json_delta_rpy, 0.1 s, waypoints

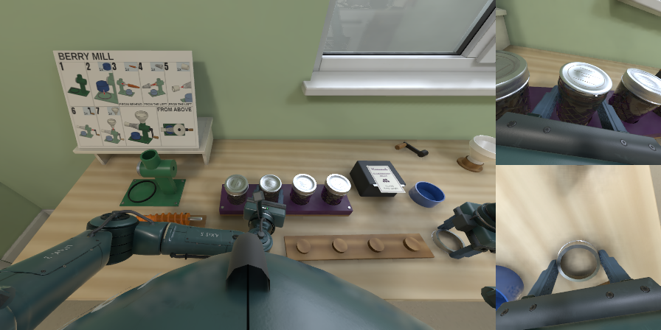R 322 -589 13, 0 0 -100, -96 26 0, 71. L 462 -69 61, 93 -23 -29, -24 -97 0, 64. Base. Head 0 47. Camera 109 0 565, 68 0 -73, 0 -100 0

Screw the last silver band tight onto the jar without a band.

{"right": {"position": {"x": 0.2, "y": 0.4, "z": 0.9}, "rotation": {"roll": -0.2, "pitch": 0.0, "yaw": -0.7}, "grip": 0.56}, "left": {"position": {"x": -0.6, "y": 0.2, "z": 0.3}, "rotation": {"roll": 0.1, "pitch": 0.0, "yaw": 0.0}, "grip": 0.49}, "base": {"forward": -0.1, "left": 0.2, "turn_left": 0.0}, "head": {"pan": 0.1, "tilt": 0.0}}
